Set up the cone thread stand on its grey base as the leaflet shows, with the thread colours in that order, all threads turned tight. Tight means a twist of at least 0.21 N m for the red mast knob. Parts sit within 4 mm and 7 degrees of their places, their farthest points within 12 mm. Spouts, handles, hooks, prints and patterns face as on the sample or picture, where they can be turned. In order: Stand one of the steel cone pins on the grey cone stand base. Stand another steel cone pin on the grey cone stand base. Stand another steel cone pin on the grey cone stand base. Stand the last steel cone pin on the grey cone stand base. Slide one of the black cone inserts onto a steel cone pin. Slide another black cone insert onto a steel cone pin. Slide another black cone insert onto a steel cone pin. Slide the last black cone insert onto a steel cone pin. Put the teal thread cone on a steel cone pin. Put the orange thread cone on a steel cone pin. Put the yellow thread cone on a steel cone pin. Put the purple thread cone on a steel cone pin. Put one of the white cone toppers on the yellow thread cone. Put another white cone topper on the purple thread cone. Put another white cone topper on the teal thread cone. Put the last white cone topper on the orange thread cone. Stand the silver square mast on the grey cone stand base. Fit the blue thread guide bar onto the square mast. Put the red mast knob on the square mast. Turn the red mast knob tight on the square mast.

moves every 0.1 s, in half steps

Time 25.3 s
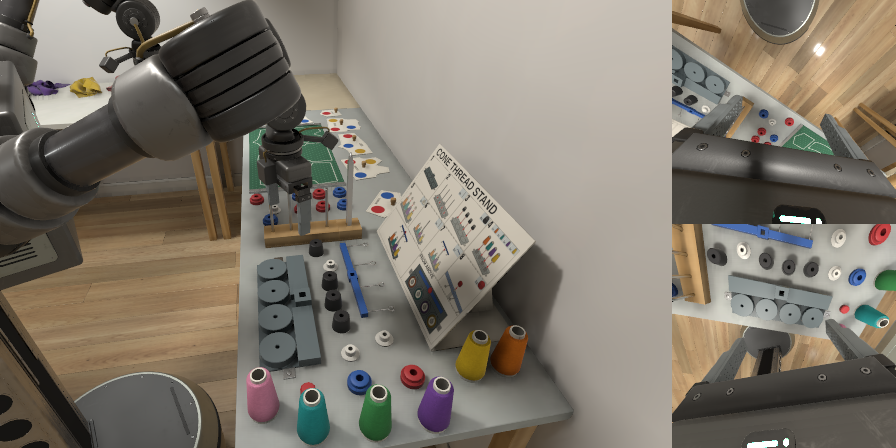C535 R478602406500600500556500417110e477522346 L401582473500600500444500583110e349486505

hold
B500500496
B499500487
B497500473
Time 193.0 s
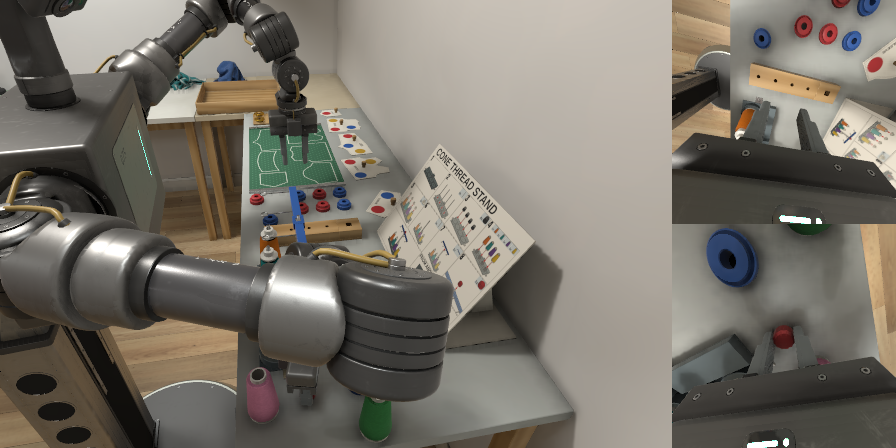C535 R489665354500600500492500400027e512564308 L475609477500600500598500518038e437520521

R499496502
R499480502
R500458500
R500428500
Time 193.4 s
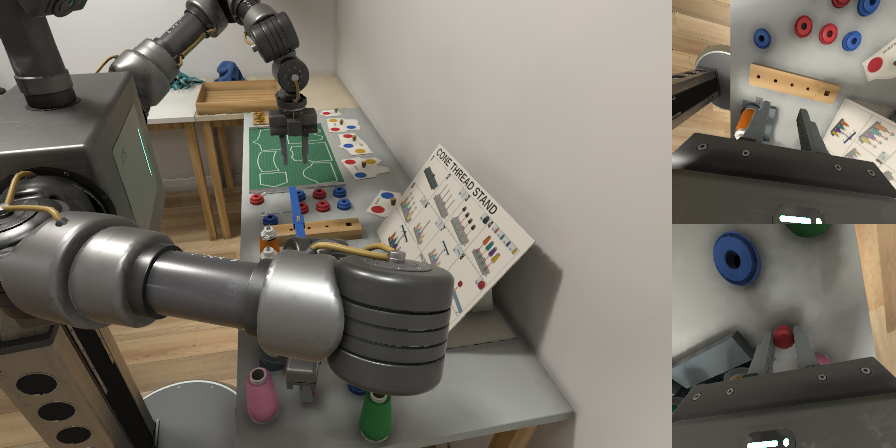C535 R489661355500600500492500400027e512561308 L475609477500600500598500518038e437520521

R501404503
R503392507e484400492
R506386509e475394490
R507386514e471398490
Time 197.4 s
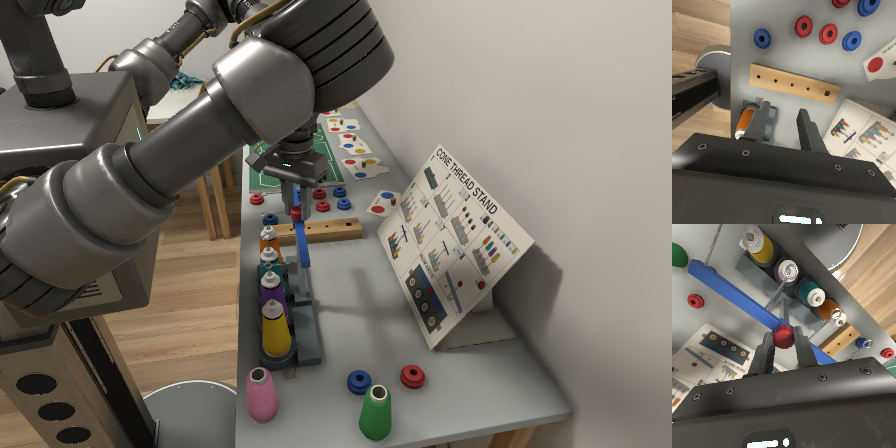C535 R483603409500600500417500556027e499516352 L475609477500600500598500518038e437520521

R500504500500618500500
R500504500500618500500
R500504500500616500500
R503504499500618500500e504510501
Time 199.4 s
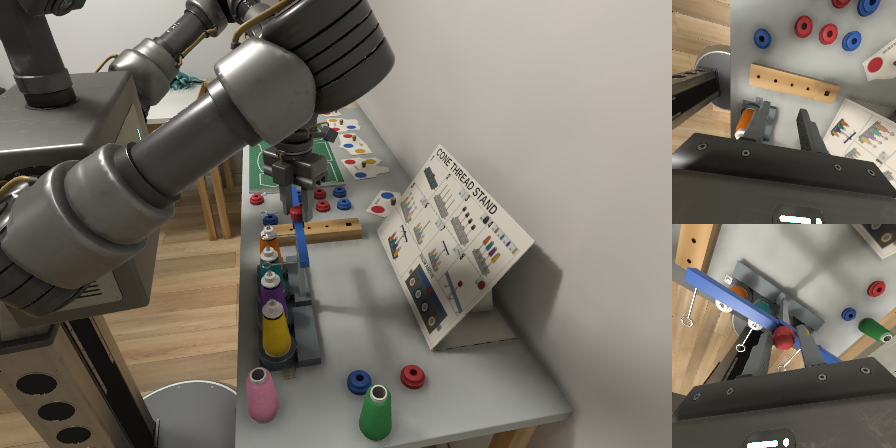C535 R483604409500600500588500452037e499516352 L475609477500600500598500518038e437519521

R500500500500388500500
R500500500500382500500
R498500499500382500500e491486499
R501500498500382500500
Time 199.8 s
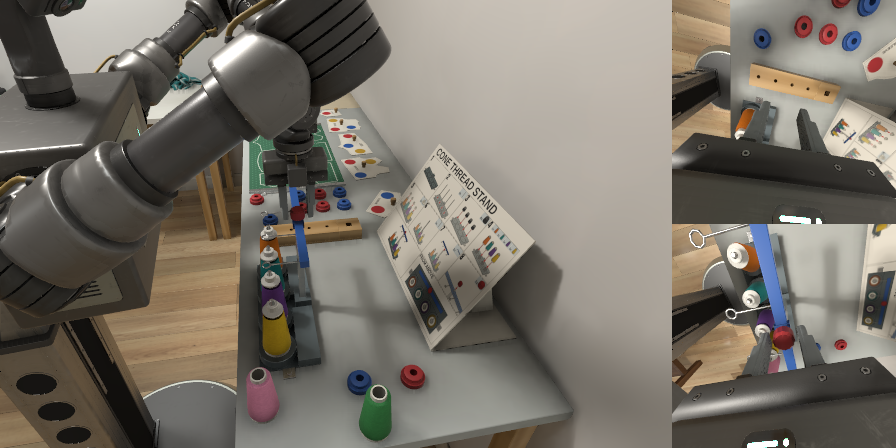C535 R483604409500600500596500529037e498514352 L475609477500600500598500518038e437520521

R500498500500384500500
R500498500500384500500
R500500500500382500500e489484502
R500500500500382500500
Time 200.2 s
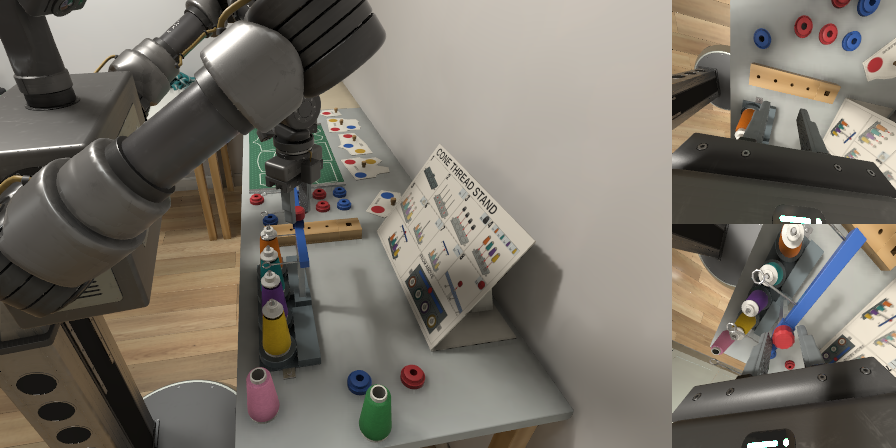C535 R483604409500600500544500590037e496512352 L475609477500600500598500518038e437519521

R500498500500382500500
R498500499500384500500
R500500500500384500500e489486502
R500500500500382500500
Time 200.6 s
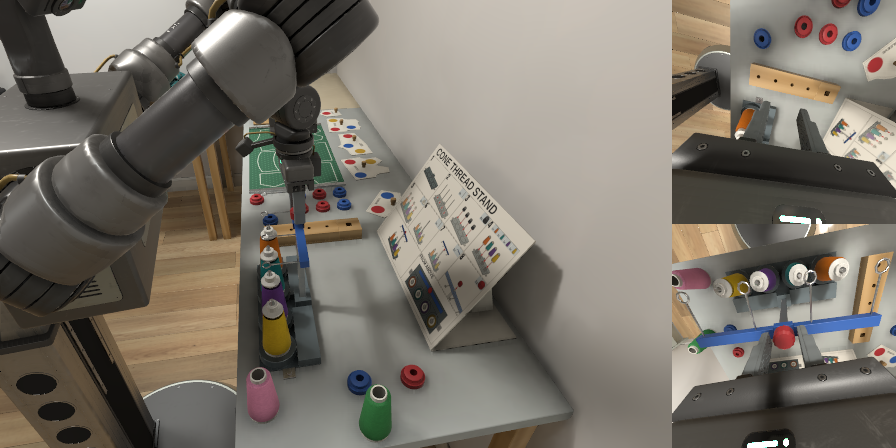C535 R483604409500600500465500594037e494509353 L475609477500600500598500518038e437519521

R500498500500382500500
R498498499500384500500
R501500498500382500500e487486501
R501500498500382500500
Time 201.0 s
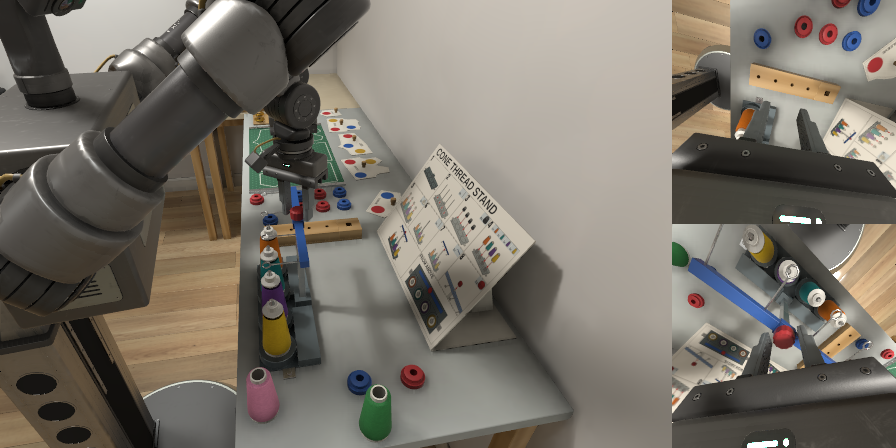C535 R483604409500600500407500537037e492507353 L475609477500600500598500518038e437520521

R500500500500384500500
R499498502502384501500e490486501
R500500500500382500500
R500498500500382500500
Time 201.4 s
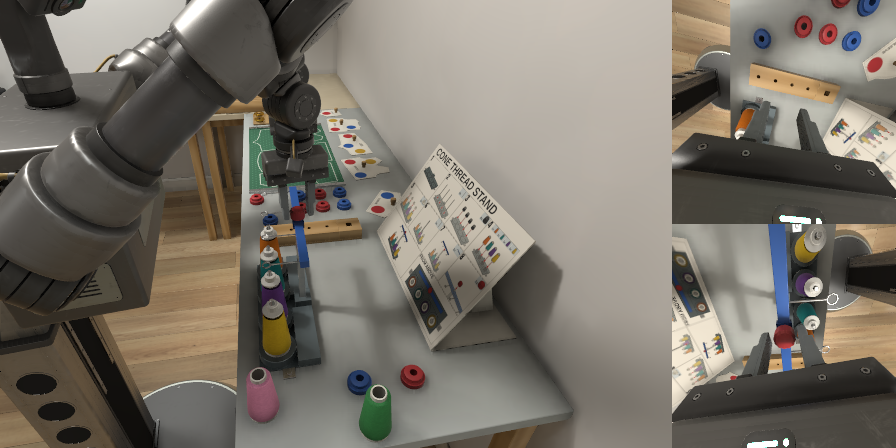C535 R483604409500600500409500458037e490504353 L475609477500600500598500518038e437519521

R500500500500382500500
R500498500502384501500e487488501
R500500500500382500500
R498500499500382500500
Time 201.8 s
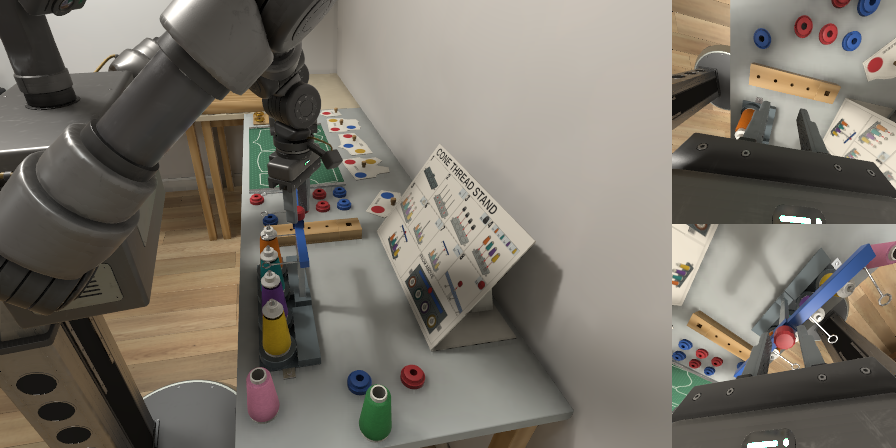C535 R483604409500600500469500405037e487502354 L475609477500600500598500518038e437519521

R498500499500382500500
R500498500500390500500e486488503
R501500498500428500500
hold
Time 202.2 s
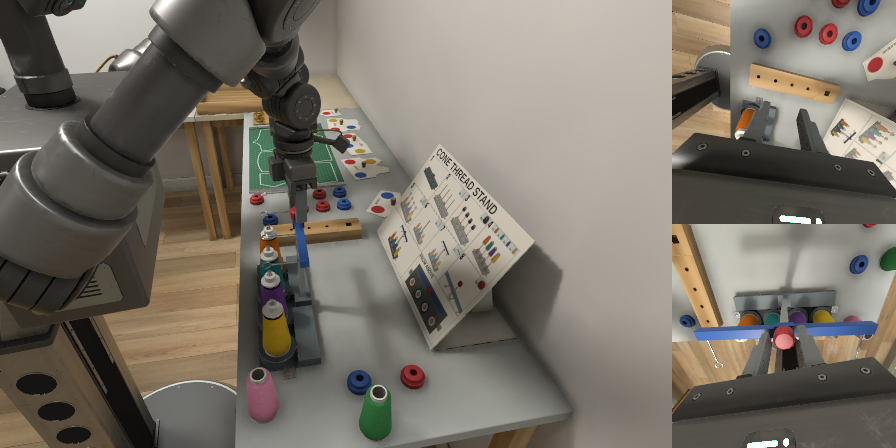C535 R483604409500600500538500408037e485500354 L475609477500600500598500518038e437520521

hold
R500500500500500500463
hold
hold
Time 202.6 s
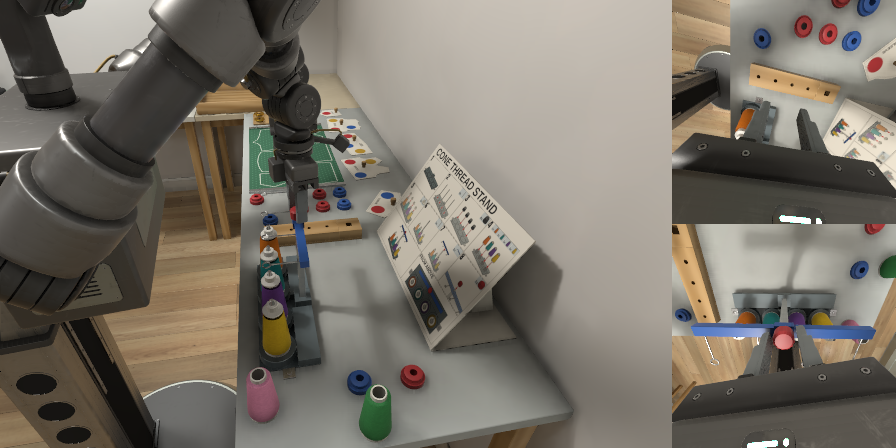C535 R483604409500600500541500409028e485500354 L475609477500600500598500518038e437519521

hold
hold
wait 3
R500500500500546500500
R500500500500590500500
